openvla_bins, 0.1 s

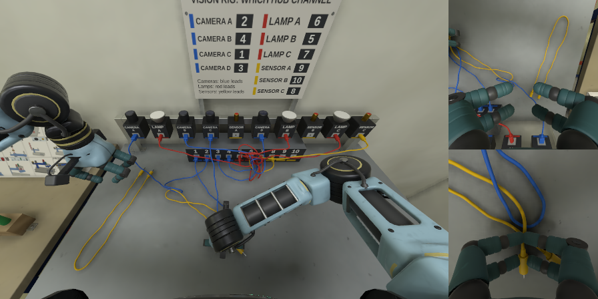R 0 300 505, 1 57 82, 100 5 -5, 0, tips 19 -5 109, 19 6 108, -19 12 107, -19 -11 107. L -290 73 395, 0 69 73, -100 0 0, 25, tips 19 21 109, 19 -21 109, -19 -20 109, -19 20 109. Base. Head 0 47. Camera 574, 0 -68 -73

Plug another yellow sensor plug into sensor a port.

128 124 124 128 128 128 0 128 128 128 128 128 128 128 128 128 128 128 128 128 128 128 128 128 128 60 128 128 128 128 128 128 128 128 128 128 128 128 128 128 128 128 128
